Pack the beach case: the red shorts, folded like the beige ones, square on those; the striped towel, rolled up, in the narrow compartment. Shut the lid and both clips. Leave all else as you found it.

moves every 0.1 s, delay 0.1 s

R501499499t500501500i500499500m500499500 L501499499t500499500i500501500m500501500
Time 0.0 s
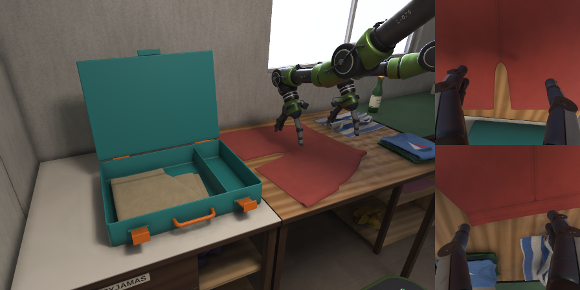C527 R633627545500600500457500590126t500425646i512574647m488574647e682543501 L569627524500600500543500410126t500575645i512426647m488426647e597540467

R500499499501499501500 L500499498501499501500
R498500499501497502500 L498499497501496502500
R496501499502493504500t500503501i500498501m500498501 L496501495502493504500t500497501i500502501m500502501
R494502499503490506500t500506502i500495501m500495501 L493502493503490505500t500493503i500505502m500505502
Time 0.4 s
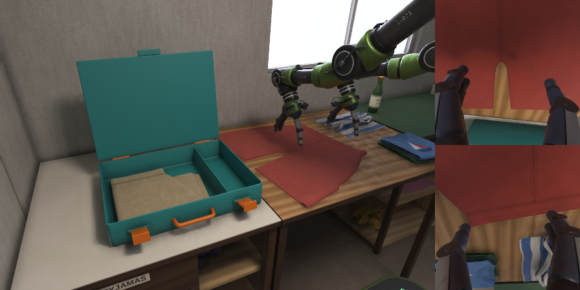C527 R633627545499600501455499589126t500426646i512572647m488572647e682543500 L569627524499600501545501411126t500574646i512427647m488427647e597541466

R492503498504487508500t500503501i500498501m500498501 L491504491504487507500t500496501i500503501m500503501
R490504497505485509500t500512503i500491502m500491502 L488504490505483509500t500488503i500509502m500509502
R488504497506482510500t500499499i500501499m500501499 L487505488505481509500t500502499i500498499m500498499
R489504496506481510500t500505501i500495501m500495501 L487504487505480509500t500495501i500504501m500504501
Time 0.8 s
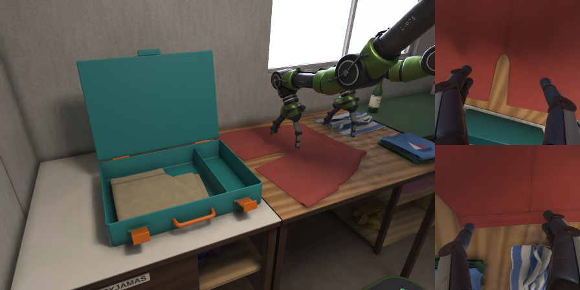C527 R629628545489599505442490581114t500435648i512566649m488566649e683546498 L565629521489599504559510420114t500565648i512434649m488434649e598546460

R489503495505480509500t500497497i500501498m500501498 L488504486505480509500t500503497i500499498m500499498
R490503494505480509500t500501500i500499500m500499500 L489504485505479508500i500501498m500501498
R490503494505480509500t500509501i500494501m500494501 L489504484505479508500t500501498i500500498m500500498
R491503494506480508500t500500499i500501499m500501499 L490503483505479507500t500499500i500501500m500501500
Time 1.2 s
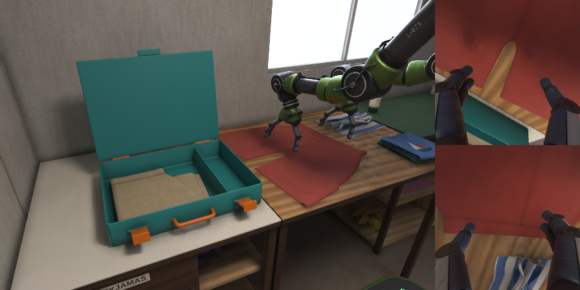C527 R624630544476597506426478563114t500434647i512566648m488566648e685549493 L560631517478597506576521438116t500567646i512434647m488434647e600552452

R491503494506479507500t500504500i500497500m500497500 L492503482505479507500t500490502i500507502m500507502
R492502493505479506500t500497498i500501498m500501498 L493503482505478506500t500497500i500504500m500504500
R493502492505479506500t500501499i500498499m500498499 L494503481505478506500t500498499i500503499m500503499
R494502492505479506500t500501499i500498499m500498499 L495503480504478505500t500500499i500502499m500502499
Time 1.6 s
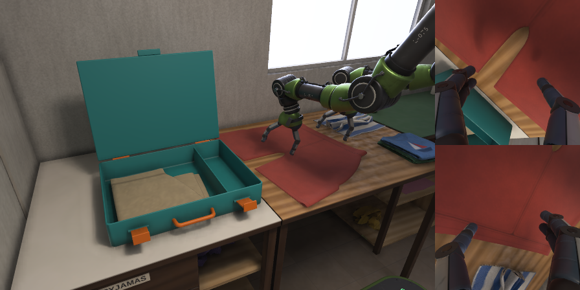C527 R621631541467594505415468541108t500438646i512563647m488563647e687552489 L556632511469595505587530461106t500561647i512439647m488439647e603557443

R495502491505478505500t500503499i500496499m500496499 L496503480504478505500i500501500m500501500
R496502491505478505500t500505501i500496501m500496501 L497503480504478504500t500491501i500507501m500507501
R497502491506478504500t500513501i500490501m500490501 L499503480505478503500t500497500i500504500m500504500
R498503490506478503500t500503500i500497500m500497500 L500503479505478503500t500495500i500504500m500504500
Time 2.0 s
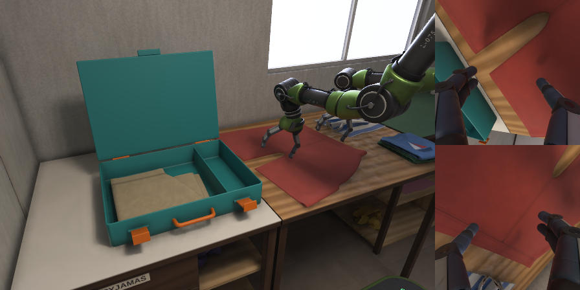C527 R618632538460592501410460515099t500442646i512558647m488558647e689554486 L554633504463593500592537487097t500557646i512443647m488443647e606561436

R499502490506478503500t500507500i500493500m500493500 L501502479505478503500t500489500i500509500m500509500
R500502490505478503500t500497499i500502499m500502499 L502502479504478503500t500499500i500501500m500501500
R501502490505478502500t500505500i500496500m500496500 L503503479504478502500t500492500i500507500m500507500
R502503490505478501500t500499500i500500499m500500499 L505503479505478501500t500502499i500499499m500499499
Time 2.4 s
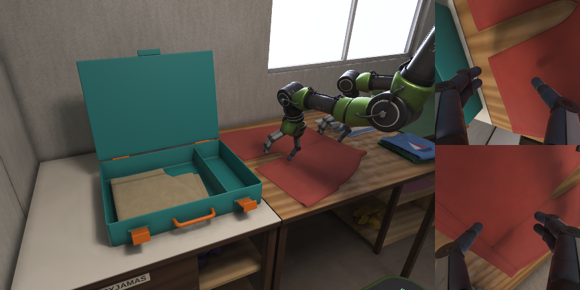C527 R618633535457590495411457484088t500448646i512553647m488553647e692557481 L555635495461592494590540518085t500551646i512448647m488448647e611564426

R502503490506478500500t500506500i500494500m500494500 L506503479505478500500t500500499i500501499m500501499
R503503490506478500500t500498499i500500499m500500499 L506503480505478500500
R504503490506478499500t500506499i500495500m500495500 L507503480505478499500t500498500i500502500m500502500
R505504490506478499500t500499499i500499500m500499500 L508503480505478499500t500493500i500505500m500505500
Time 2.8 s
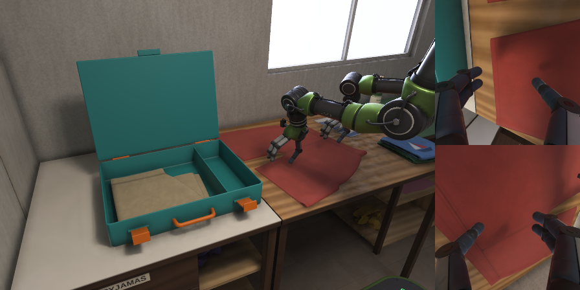C527 R618634532459591490418459461083t500450646i512550646m488550646e694559479 L556636489463592489583538541084t500551646i512450646m488450646e615566421

R505503492506479499500t500502500i500497500m500497500 L509503481505479499500t500497500i500503500m500503500
R506504492506479498500t500501500i500499500m500499500 L510503482505479499500t500490499i500509500m500509500
R507503493506479497500t500503500i500498500m500498500 L511503482505479498500t500498500i500503500m500503500
R508504493506478497500t500509500i500494500m500494500 L512503482506478497500i500501500m500501500
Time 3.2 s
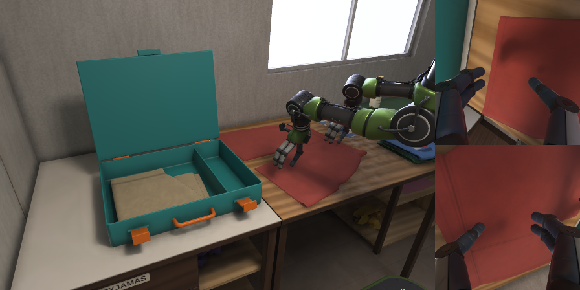C527 R620636529464592486430464438078t500452645i512548646m488548646e696560476 L559637483468594486570534563070t500543645i512456646m488456646e619567414

R508504493506478497500t500504500i500496500m500496500 L512503483506479497500i500499500m500499500
R508504493506478496500t500512499i500490500m500490500 L512503484506479497500t500499500i500501500m500501500
R509503495507479496500t500499500i500498500m500498500 L512503485506479496500t500497500i500503500m500503500
R510503495507479495500t500499500i500498500m500498500 L513502486506479496500t500493499i500505500m500505500
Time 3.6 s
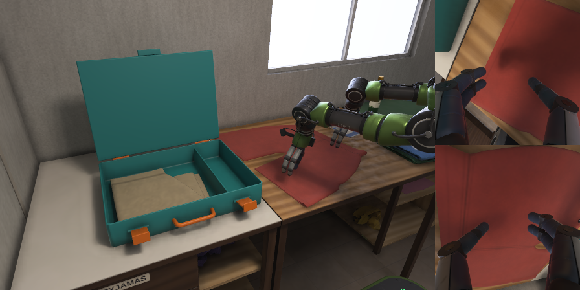C527 R623637526473595484448472419062t500462645i512540646m488540646e698562473 L563638477475596485552526581070t500544646i512456646m488456646e625567408

R510503496507479495500 L514502487507479496500t500497500i500503500m500503500
R510503497507479495500t500501500i500499500m500499500 L515502487506479496500t500490499i500508500m500508500
R510503498507479495500t500503500i500498500m500498500 L514502489507480495500t500501500i500502500m500502500
R510503499508480494500t500507500i500495500m500495500 L515501490507480494500t500501500
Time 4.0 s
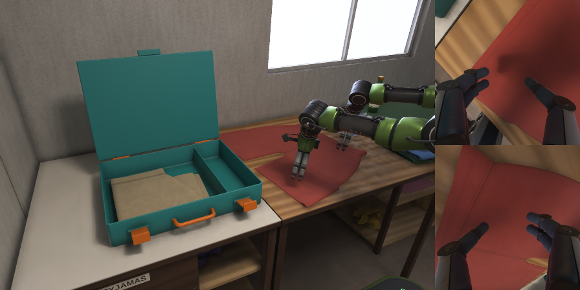C527 R626639525482598487469482407063t500459645i512540646m488540646e701563470 L568640472484598487530517594056t500536645i512462646m488462646e630567402

R510502500508480493500t500504500i500497500m500497500 L515501490508480494500i500500501m500500501
R511502500508480493500t500510498i500492499m500492499 L515500491508480494500t500499500i500501500m500501500
R510501500508481493500t500499500i500499500m500499500 L513500492507482494500t500497500i500502500m500502500
R509501500507484494500t500498500 L512500494506484495500t500492499i500506499m500506499
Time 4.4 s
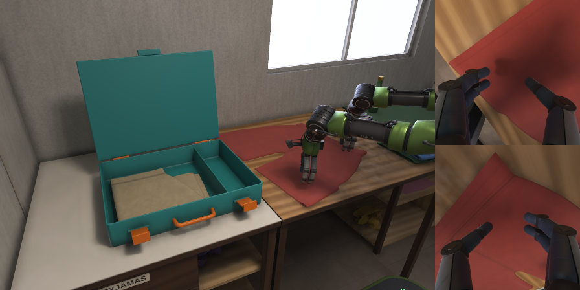C527 R630640526493600493492493401049t500468645i512534646m488534646e704564468 L573640469494600494507506600058t500538645i512463647m488463647e636566397

R507501501506487495500t500496501i500502501m500502501 L510500496505487496500t500498500i500502500m500502500
R505501501504490497500 L508500497504490497500t500501500
R504500501503494498500 L505499498t500503501
L503500498501497499500m500499500
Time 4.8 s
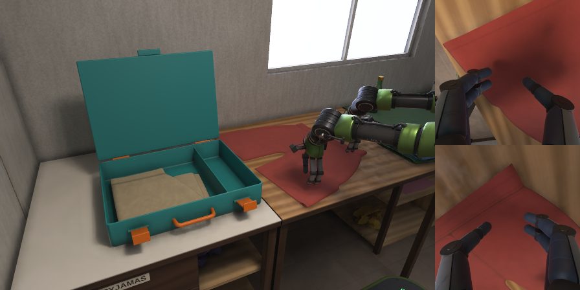C527 R632640526500600499508499400055t500464645i512536647m488536647e706565466 L577640468500600500492500600052t500535645i512466647m488466647e640565393

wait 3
L501499500
hold
R501499499
R501499498
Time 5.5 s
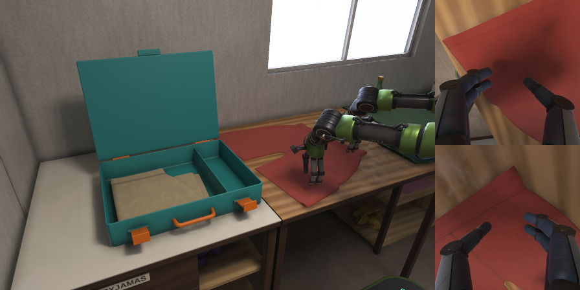C527 R632640526500600500509500400055t500464645i512536647m488536647e706565465 L577640468500600500490500600054t500536646i512465647m488465647e640565393

hold
hold
hold
R501502500 L501502499
R501505500 L501505499
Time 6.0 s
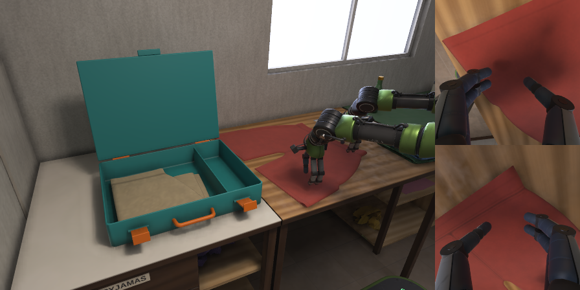C527 R633640526500600500509500400055t500464645i512536647m488536647e707565465 L577640468500600500490500600054t500536646i512465647m488465647e640565393

R501508500 L501509499
R501511499 L501511499
R501513499 L501513499
R501513499 L501513499
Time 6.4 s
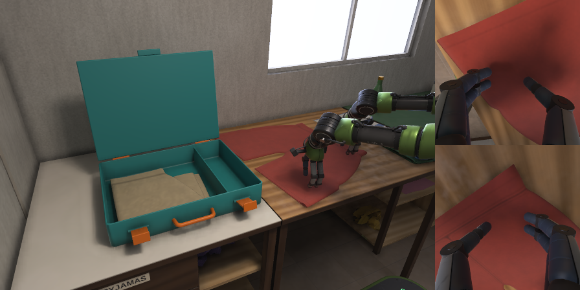C527 R633643526500600500509500400055t500464645i512536647m488536647e706565466 L577644468500600500491500600054t500536646i512465647m488465647e640565393

R501511500 L501512500
R500509500 L501509500
hold
R501502499
